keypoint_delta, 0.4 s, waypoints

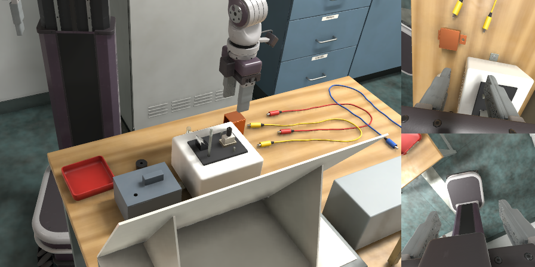R -410 485 900, 0 100 1, -100 0 -8, 94. L 125 624 879, 1 100 0, 46 -1 -89, 54. Camera 777, 4 64 77, 100 -7 0

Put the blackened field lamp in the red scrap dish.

R500500499 L482485406487501526513500478
